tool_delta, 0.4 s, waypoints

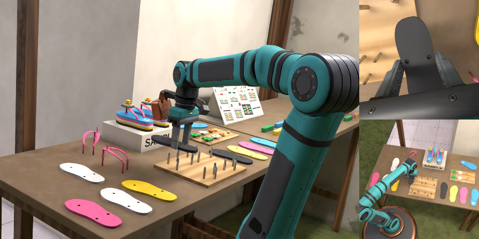R 47 415 1327, -2 100 -1, -57 -2 -82, 51. Camera 526, 3 25 97, 99 -11 0

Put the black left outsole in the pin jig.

R544442532502500505496
